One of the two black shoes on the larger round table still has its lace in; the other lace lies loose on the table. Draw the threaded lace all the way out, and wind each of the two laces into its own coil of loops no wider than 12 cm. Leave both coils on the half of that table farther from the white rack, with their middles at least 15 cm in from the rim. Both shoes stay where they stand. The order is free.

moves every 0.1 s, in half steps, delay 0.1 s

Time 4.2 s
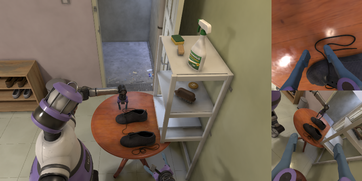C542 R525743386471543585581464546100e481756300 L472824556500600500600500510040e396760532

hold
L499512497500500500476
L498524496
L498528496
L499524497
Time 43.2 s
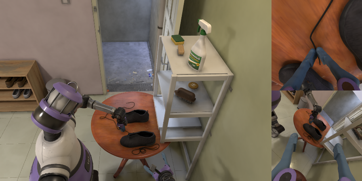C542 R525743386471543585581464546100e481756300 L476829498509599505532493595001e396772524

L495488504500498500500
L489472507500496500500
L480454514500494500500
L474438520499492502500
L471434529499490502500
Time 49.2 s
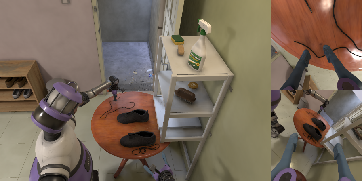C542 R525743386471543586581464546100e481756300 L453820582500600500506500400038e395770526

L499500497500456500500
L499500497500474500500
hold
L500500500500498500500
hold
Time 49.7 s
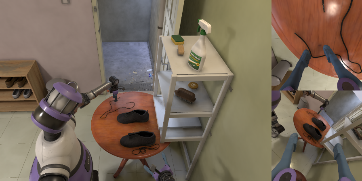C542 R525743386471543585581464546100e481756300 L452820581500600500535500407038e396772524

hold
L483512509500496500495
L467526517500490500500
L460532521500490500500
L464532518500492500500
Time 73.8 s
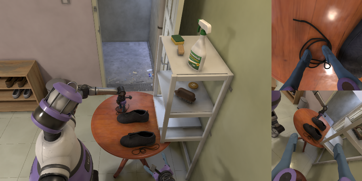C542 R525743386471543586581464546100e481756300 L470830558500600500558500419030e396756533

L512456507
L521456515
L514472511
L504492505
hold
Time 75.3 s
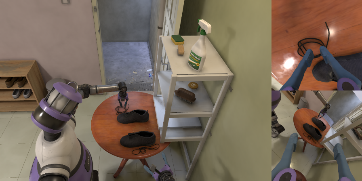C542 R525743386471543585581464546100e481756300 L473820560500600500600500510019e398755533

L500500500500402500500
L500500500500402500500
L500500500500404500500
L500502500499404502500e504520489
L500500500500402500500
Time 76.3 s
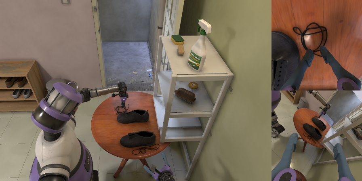C542 R525743386471543585581464546100e481756300 L473820560500600500463500593019e399764529

L494514494500436500500
L488526488500466500500
L485530486500482500500
L486532489500486500500e488520488
L492530493500496500500
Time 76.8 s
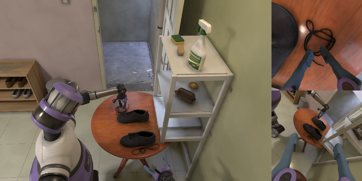C542 R525743386471543585581464546100e481756300 L470826558501600500421501561019e396769526

L498526496500512500537
L503516499502548501500
L507506500502580501500
L510500499500594500500
L510498499500596500500e507486509
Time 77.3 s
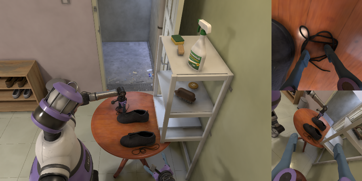C542 R525743386471543585581464546100e481756300 L470830557500600500444500583055e396768527

L507500500500596500500e508490507
L507500500500596500500
L505500499500596500500
L503500499500596500500
L502498501500596500500
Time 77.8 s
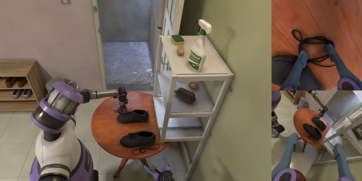C542 R525743386471543585581464546100e481756300 L472830557500600500540500592056e398763530

L500500500500596500500e500492504
L499500502500596500500
L500500500500596500500
L500500500500596500500
L501500498499590502500
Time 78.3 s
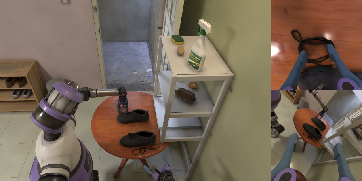C542 R525743386471543585581464546100e481756300 L472830557500600500594500533056e398760531

L503500495500554500500
L505500491500518500500
L504500489
L506500490
hold
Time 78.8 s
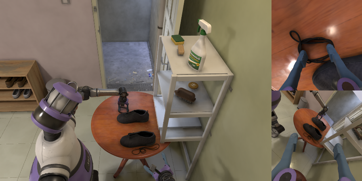C542 R525743386471543585581464546100e481756300 L473830555500600500600500490056e398759532

L501500498
hold
hold
hold
hold
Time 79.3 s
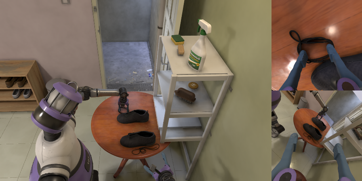C542 R525743386471543585581464546100e481756300 L474830555500600500600500491056e398759532

hold
hold
hold
hold
hold
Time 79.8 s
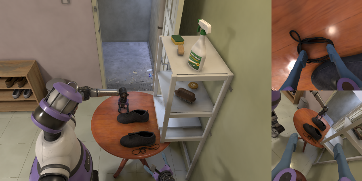C542 R525743386471543585581464546100e481756300 L473830555500600500600500491056e398759532

hold
L503500499500516500500
L504500500500532500500
L504500500500538500500
L504500498500538500500
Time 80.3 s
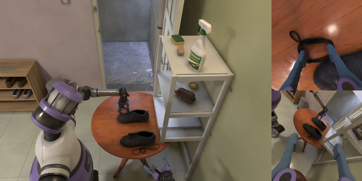C542 R525743386471543585581464546100e481756300 L474830555500600500597500475056e399759532

L504500498500536500500e504504498
L504500498500532500500
L503500499500526500500
L502500501500518500490
L500500500500498500490
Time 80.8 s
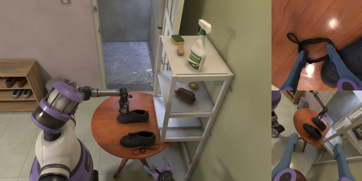C542 R525743386471543585581464546100e481756300 L475830554500600500585500448056e400759532

L500500500500480500490
L500500500500482500488
L500498500
L500482500
L501462503
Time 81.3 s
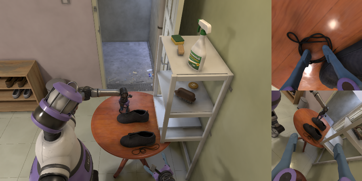C542 R525743386471543585581464546100e481756300 L475830554500600500590500456034e400759532

L506436513
L512422523
L509446517
hold
L500500500
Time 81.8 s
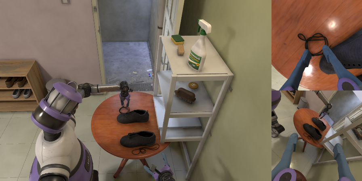C542 R525743386471543586581464546100e481756300 L477815558500600500590500456034e400753534

hold
hold
hold
hold
hold
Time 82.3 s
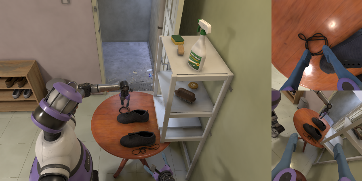C542 R525743386471543586581464546100e481756300 L477815558500600500590500456034e400753534

hold
hold
hold
L499500502
L491504511
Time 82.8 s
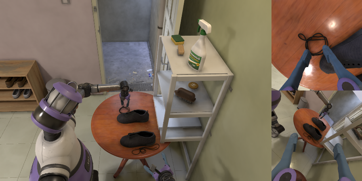C542 R525743386471543585581464546100e481756300 L477815558500600500590500456034e400753534

L480508523500502500500
L463516539500504500500
L450522554500504500500
L443524561500504500500e474490505
L444524560500506500500e477494503
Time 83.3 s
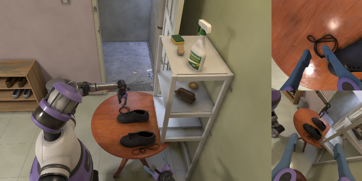C542 R525743386471543586581464546100e481756300 L469819566500600500589500454034e396750535

L456524546
L470524531500502500500
L485532517
L497536505500502500500
L511528497500506500500
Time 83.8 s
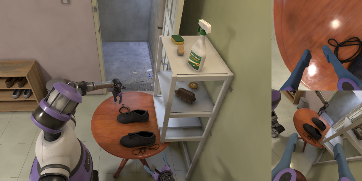C542 R525743386471543586581464546100e481756300 L459826577500600500587500451034e393751535

L519516495502510501500
L523508493502512501500
L525502494500512500500
L526500492500514500500
L526500492500514500500
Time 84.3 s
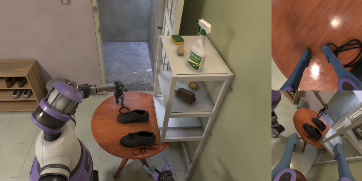C542 R525743386471543585581464546100e481756300 L464830576500600500582500443034e399755533

L524500491500516500500
L521500492501518498500
L520500493501520498500
L520500493500520500500
L516500493500516500500
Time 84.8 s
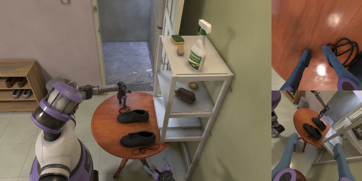C542 R525743386471543585581464546100e481756300 L470830574500600500572500430034e404757532

L512498495500512500500
L505488499500508500500
L499478502500502500506
L499466502500500500500
L505458496
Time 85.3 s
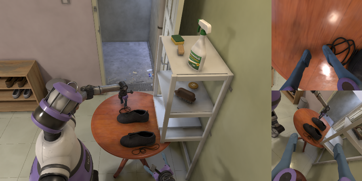C542 R525743386471543585581464546100e481756300 L472827573500600500565500424040e405755533

L518452481500502500500
L528448468500504500500
L530448464
L532452465500502500500
L525466473
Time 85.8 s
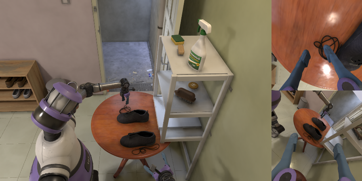C542 R525743386471543585581464546100e481756300 L478815567500600500563500422040e405752534

L516478481500502500500
L507490492
Le505510496
hold
hold
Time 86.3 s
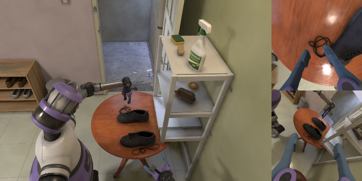C542 R525743386471543586581464546100e481756300 L481809563500600501562500422040e407752534

L508490491502500497500
L518480478508502491500
L529466463514502485500
L539454449518502481500
L549452433520504477500
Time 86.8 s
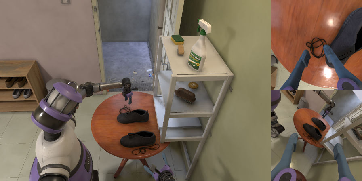C542 R525743386471543585581464546100e481756300 L485805558507600506561501421040e404751534

L555454423520504474500
L554464416514506476500
L553476410508508479500
L551484405502508480500
L550488404502508480500
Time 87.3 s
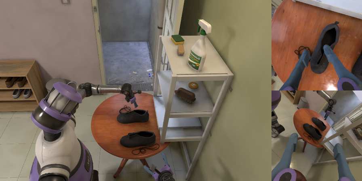C542 R525743386471543585581464546100e481756300 L499794536529594520558500418040e404753534

L548492403501508482500e533540475
L550494404501508482500
L548498403500506484500
L545498404501506487500
L544498403499508497500
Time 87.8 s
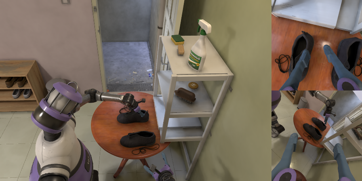C542 R525743386471543585581464546100e481756300 L514792507547586519551492414040e418764525

L542502402499506509500e582528444
L542504402499506513500e587524435
L542506402499506513500e582510437
L539508402499506513500e581486446
L540512401499506513500e579472449
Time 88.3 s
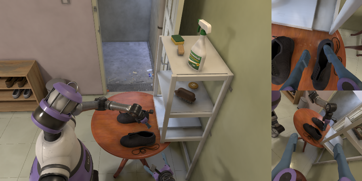C542 R525743386471543585581464546100e481756300 L526793479540590516546495411040e441767509

L542526409500506516500e573474443
L541542419497506517500
L537566441495504516500
L535586465495502513500
L528592484493500512500
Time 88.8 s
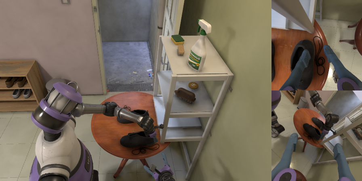C542 R525743386471543585581464546100e481756300 L535802459528595514543501410040e454764495

L521586496492500509500
L513566501494500506500
L508544502497500505500e502512478
L503522502
hold
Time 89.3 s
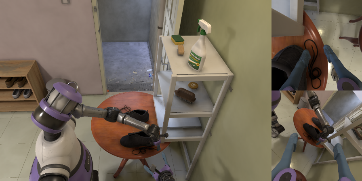C542 R525743386471543585581464546100e481756300 L541822457518598509543500410040e458767484

hold
L500500500
L500502500500500500474
L504514500500498500500
L507526500
